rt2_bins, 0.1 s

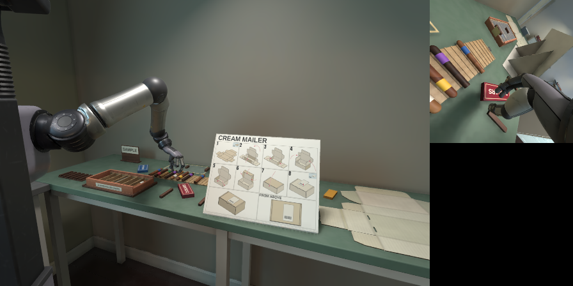R 384 -438 81, -7 5 -100, -50 -87 -1, 23, tips 13 22 105, 20 57 105, 6 57 105, -8 34 55. Base. Camera -616 -473 411, 97 -14 -20, -14 -99 1

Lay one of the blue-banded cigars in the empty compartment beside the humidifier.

0 130 112 124 127 124 128 182 128 128 128 128 128 128 128 128 128 128 128 128 128 128 128
